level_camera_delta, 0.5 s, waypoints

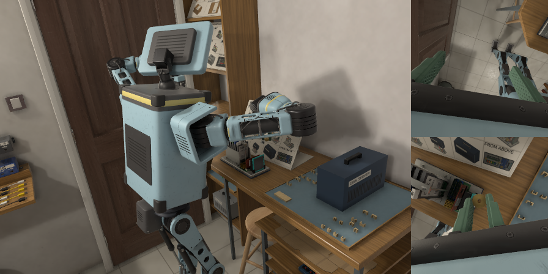R 223 588 1322, 17 90 41, 93 0 -38, 22. L -208 443 1721, 0 100 0, 60 0 -80, 110. Base. Camera 791, -4 39 92, 99 12 0

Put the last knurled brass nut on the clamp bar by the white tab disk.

R417502583500469500478 L500499500500500500500 B500500500
